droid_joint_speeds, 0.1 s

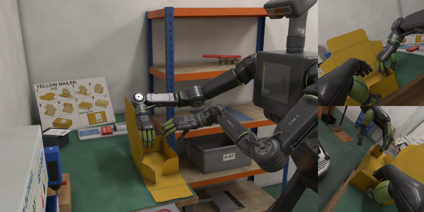R joints 54 28 -28 47 83 -95 -90, 554 -245 43, -1 14 -99, -6 99 14, 4, tips 16 40 123, 22 58 124, 4 58 123, -12 59 121, -27 59 109. L joints 48 6 -78 102 -11 -71 87, 476 -158 109, 39 -40 -83, -89 8 -45, 64, tips 15 -7 125, 21 -86 126, 4 -86 125, -12 -85 121, -28 -89 109. Torso joints 456. Base. Camera 820 932 556, -25 -93 -27, -96 26 -3

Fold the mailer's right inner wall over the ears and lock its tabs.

[0.00, 0.00, 0.00, 0.00, 0.00, 0.00, 0.00, 1.00, 0.000, 0.000, 0.000, 0.000, 0.000, 0.000, 0.000, 0.000, 0.000, 0.000, 0.000, 0.000, 0.000, 0.000, 0.000, 0.21, -0.51, -0.22, -0.71, 0.03, 0.11, 0.07, 0.41, 0.000, 0.000, 0.000, 0.000, 0.000, 0.000, 0.000, 0.027, 0.000, 0.000, 0.014, 0.000, 0.000, 0.000, 0.000, 0.000, 0.000, 0.000, 0.00]
